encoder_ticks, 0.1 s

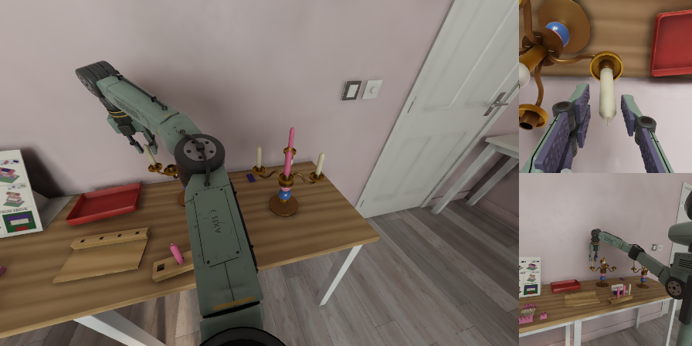R joints 0 110 -81 46 85 -98 -136, 886 260 257, 31 -1 -95, -2 100 -2, 36. Torso joints 576. Base. Camera 242 -19 561, 78 -18 -59, -22 -98 0
2052,3299,1129,2572,3011,928,502,36,576,0,0,2048

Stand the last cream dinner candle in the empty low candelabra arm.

2052,3334,1154,2559,3020,880,504,44,576,0,0,2048
